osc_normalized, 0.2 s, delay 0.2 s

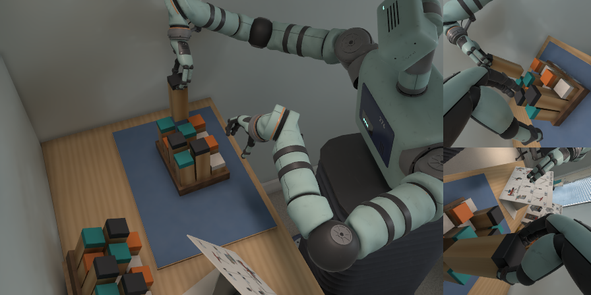R 576 -289 293, 37 9 -93, -24 97 0, 39, tips 12 13 104, 17 64 105, 3 64 105. L 454 -42 275, 33 -4 -94, -22 97 -12, 62, tips 12 -2 105, 18 -77 106, 3 -77 106. Base. Camera 641 716 1144, -12 -65 -75, -98 18 1

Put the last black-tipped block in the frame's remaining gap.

[-0.002, 0.004, -0.175, 0.000, 0.000, 0.000, 0.40, 0.000, 0.000, 0.000, 0.000, 0.000, 0.000, 0.000, 0.000, 0.000, 0.000, 0.000, 0.000, 0.000, 0.000, 0.000, -0.55, 0.000, 0.000, 0.000, 0.000, 0.000, 0.000, 0.000, 0.000, 0.000, 0.000, 0.000, 0.000]
